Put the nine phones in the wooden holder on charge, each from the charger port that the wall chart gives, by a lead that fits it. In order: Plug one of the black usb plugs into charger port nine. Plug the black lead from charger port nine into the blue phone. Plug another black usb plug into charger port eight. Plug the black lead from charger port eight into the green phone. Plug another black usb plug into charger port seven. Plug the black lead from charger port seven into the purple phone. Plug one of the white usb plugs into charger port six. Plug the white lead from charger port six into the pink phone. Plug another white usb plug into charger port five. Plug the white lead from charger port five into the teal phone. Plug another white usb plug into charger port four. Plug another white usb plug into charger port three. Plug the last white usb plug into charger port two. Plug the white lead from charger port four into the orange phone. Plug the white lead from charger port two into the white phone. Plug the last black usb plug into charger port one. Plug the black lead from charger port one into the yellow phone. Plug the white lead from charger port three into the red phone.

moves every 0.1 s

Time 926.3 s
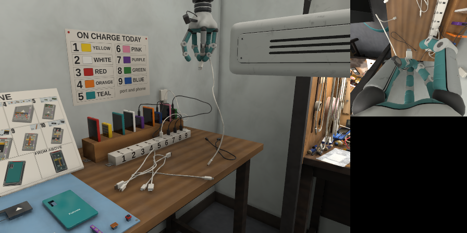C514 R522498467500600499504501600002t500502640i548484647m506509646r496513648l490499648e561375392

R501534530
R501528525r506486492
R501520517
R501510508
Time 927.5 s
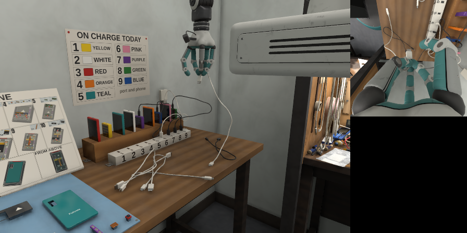C514 R523510477500600500504500600002t500502640i548484647m505509646r497514648l490499648e555381406

R500499499
hold
hold
hold
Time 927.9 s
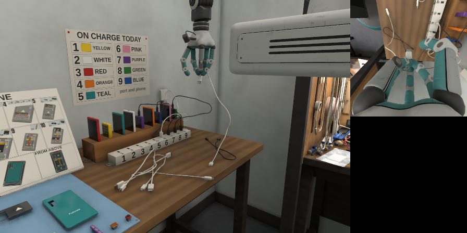C514 R522510477500600500504500600002t500503639i548484647m506509646r496513648l490499648e555381406

hold
hold
hold
R494513500499500500500
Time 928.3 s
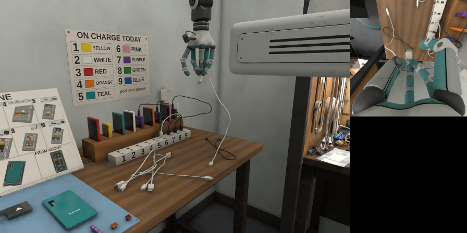C514 R522510477500600500504500600003t500503639i548484647m506509646r496514648l490499648e555381406

R486527500
R481537500499501499500
R480539499
R479539497500501500500
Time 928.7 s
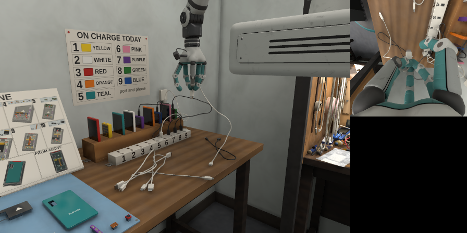C514 R514526477501600498505502600002t500503639i548484647m506509646r496513648l490499648e548389415

R478538495
R478537493
R477537491
R476536489500499501500
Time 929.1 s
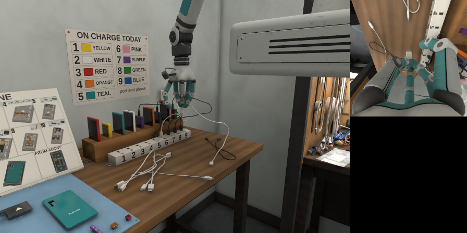C514 R504543474501600498506502600002t500503639i548484647m506509646r496513648l490499648e539399422

R475536489
R476535489501499501500
R477533490
R481527492502500501500
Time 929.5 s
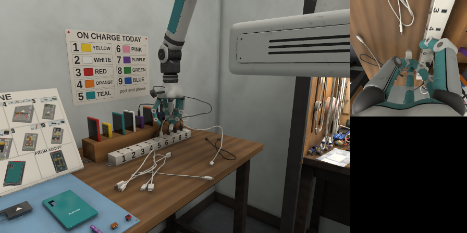C514 R493558470501600499505501600003t500503639i548484647m506509646r496514648l490499647e529409426

R486521495
R493511497
R499503499500499501500
R501499500
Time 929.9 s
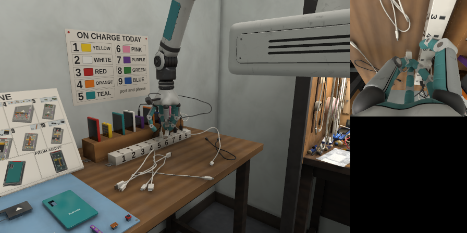C514 R490562469500600500504500600002t500503639i548484647m506509646r496513648l490499648e525414426

R501499500500500501500
R501499500
hold
hold
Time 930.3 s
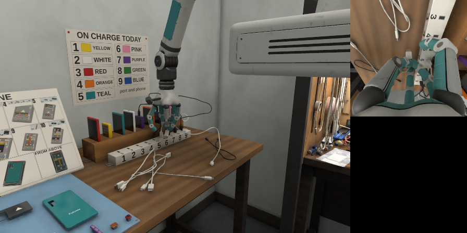C514 R490562469500600500504500600003t500503639i548484647m506509646r496514648l490499648e525414426

hold
hold
hold
hold
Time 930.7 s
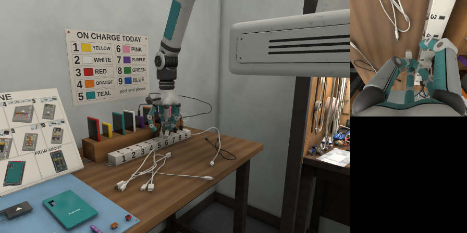C514 R490562469500600500504500600003t500503639i548484647m506509646r496514648l490499647e525414426

Rt500495503i490503500m502501501r493501500l503498499
Rt500488505i494502502
Rt500490503i494502502r497491497
Rt500489504i494502502r501491498
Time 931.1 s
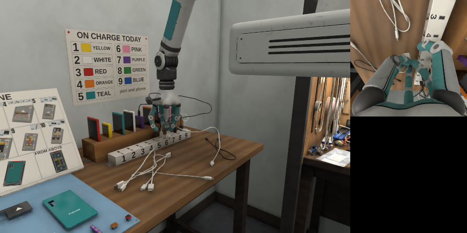C514 R490562469500600500504500600005t500496641i542486648m508510647r491511647l489494649e525414426

Rt500494501i494502502r503494498
Rt500498499i494502502r503498499
Rt500499499i494502501
Rt500495505i494502501
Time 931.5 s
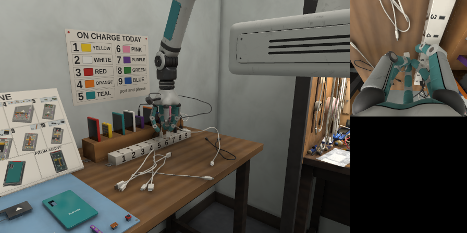C514 R490562469500600500504500600004t500495640i535489650m508510647r492509647l489494649e525414426

Rt500493507i494502501r502499499l504503498
Ri494502501
Ri494502501
Ri492502500
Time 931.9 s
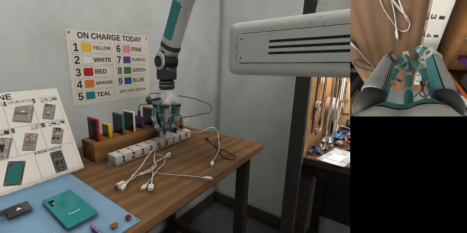C514 R490562469500600500504500600008t500489646i529491652m508510647r493509647l489496649e525414426

Ri491503499
Ri490503498
Ri489504497
Rt500505499i499501498m497496499r503496498
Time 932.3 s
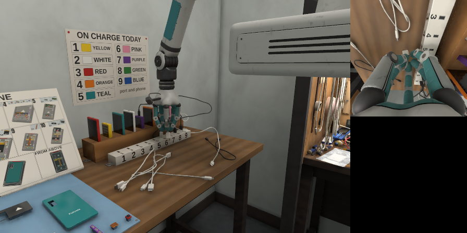C514 R490562469500600500504500600008t500489646i517494650m508510647r493509647l489496649e525414426

Rt500520488i486505493m491489492r508489492l512504493
Ri486504493r508489492
Ri486504493m491490492r508489492
Ri487504492m492490492r508488492l511502493
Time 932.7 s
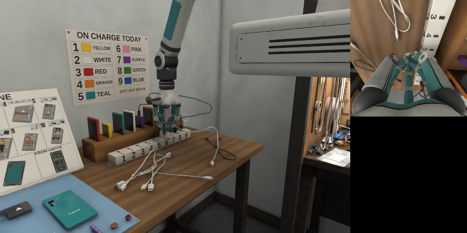C514 R490562469500600500504500600000t500493645i512496647m505506645r494509646l491498647e525414426

Ri487505492
hold
hold
Rl511503493
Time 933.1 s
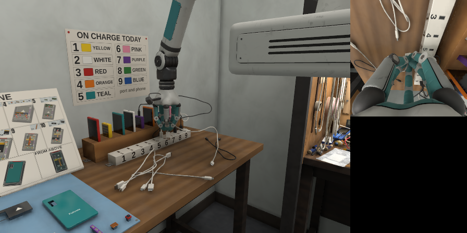C514 R490562469500600500504500600000t500493645i512496646m505506645r494509646l491498647e525414426

hold
hold
hold
Ri506498500l511502493
Rl514503492
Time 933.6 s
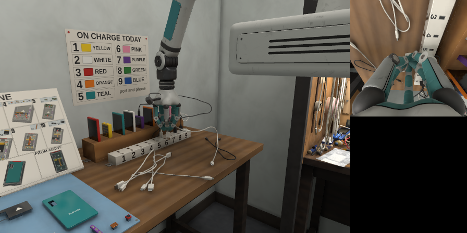C514 R490562469500600500504500600000t500493645i514495647m505505645r494509646l491498647e525414426

Ri506498500
Ri506498500
Ri506498500
Ri506498500
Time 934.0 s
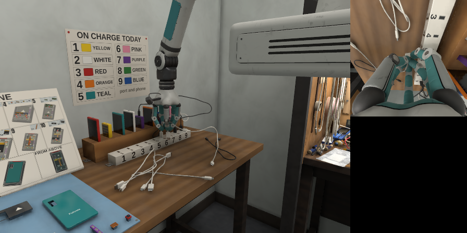C514 R490562469500600500504500600000t500493645i521493646m505504644r494509646l491498647e525414426

Ri506498499
Ri506498499
Ri507498500
Ri509498501
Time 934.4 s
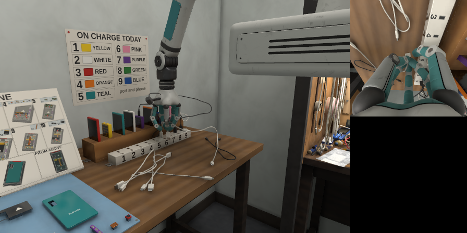C514 R490562469500600500504500600000t500493645i527491646m505504644r494509646l491498647e525414426

Ri509497501
Ri509497501
R500499500i509497500
R496499504499503504500i510497500
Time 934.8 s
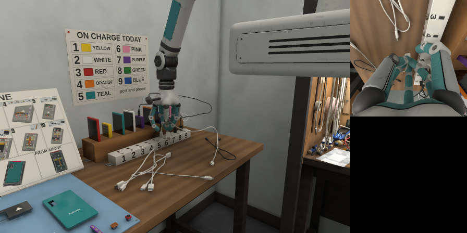C514 R489562470499600500505500600000t500493645i538488647m505504644r494509646l491498647e525414426

R491499509498505508500i510497500
R488499514497507512500i509497500
R486499516497508513500
R487500516498507513500
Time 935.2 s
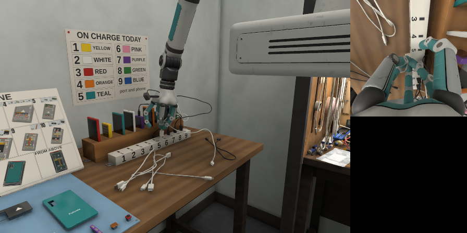C514 R483562476483598497515506599000t500493645i547485647m505504644r494509646l491498647e528416430

R487501515499506512500
R488502513500505508500
R488502511500502504500
R493502506
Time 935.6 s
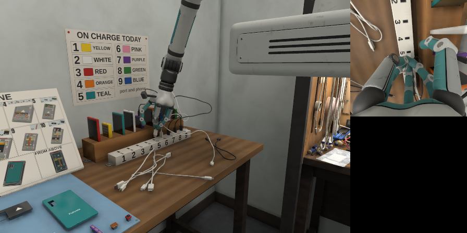C514 R478563481473596497519508598000t500493645i548484646m505503644r495509646l491498647e529420433

hold
hold
hold
hold
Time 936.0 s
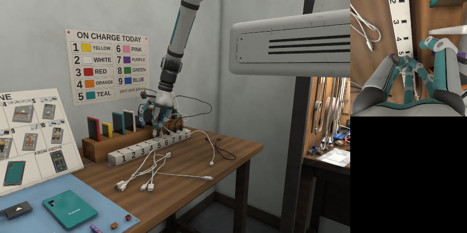C514 R478564481473596498519508598000t500493645i548484646m505503644r495509646l491498647e529420433

hold
hold
hold
hold
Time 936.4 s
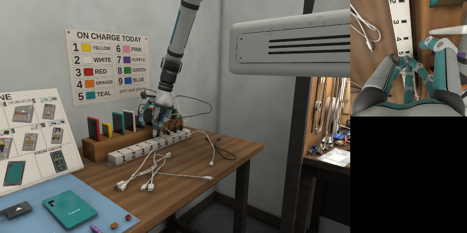C514 R478564481473596498519508598000t500493645i548484646m505503644r495509646l491498647e529421433

hold
hold
R500499500500501500500
R500501499500505500500
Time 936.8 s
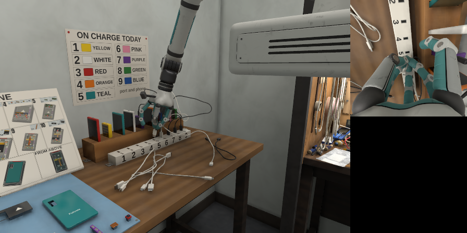C514 R478564481473596498520508598000t500493645i548484646m505503644r495509646l491498647e528421433

R500503497500510500500
R500504496500512500500
R500503496500511500500
hold
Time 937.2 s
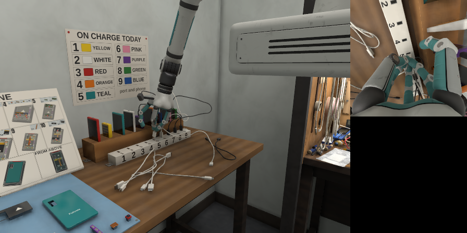C514 R477565480473596502536508593000t500493645i548484646m505503644r495509646l491498647e527420432

R501500499500502501500
hold
R501499500
hold
hold
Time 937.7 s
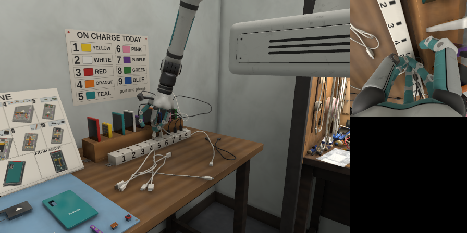C514 R477565480472596502536508593000t500493645i548484646m505503644r495509646l491498647e527420432

hold
R501499498
R501499497
R501500498
R502502500
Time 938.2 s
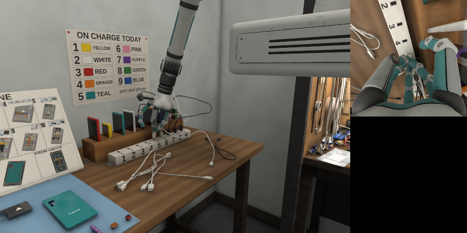C514 R477566480472596502536508593000t500493645i548484646m505503644r495509646l491498647e527420432

R502503501
R502503501
R501502501
R501503501
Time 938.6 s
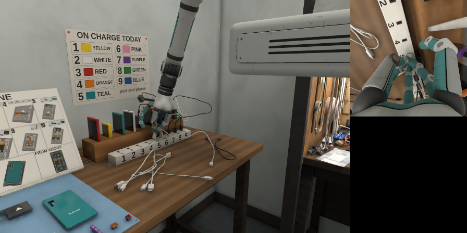C514 R477567480472596502536508593000t500493645i548484646m505503644r495509646l491498647e527422433

R500503501
R498504501
R496505502r507488492
R496506502m492493493
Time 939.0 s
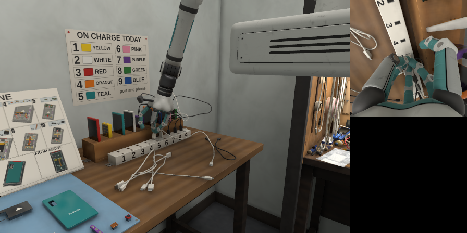C514 R476568481472596502536508593000t500493645i548484646m505503644r495509646l491498647e527423433

R497508501
R499511500
R500513499m492492492r505487492
R500511498
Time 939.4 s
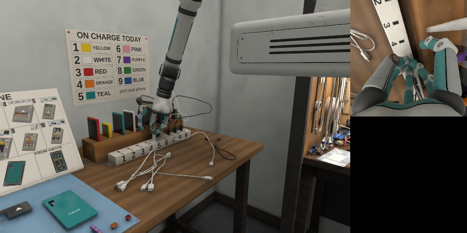C514 R476570482472596502536508593000t500494644i548484646m505504643r496508645l491499646e526425434

R501507498
Rm491491491
R501503498
R501499498
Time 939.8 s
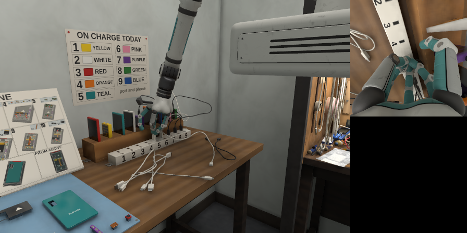C514 R476570481472596502536508593000t500494644i548484646m505504643r496508645l491499646e526425434

R500497499
R501496499
hold
hold
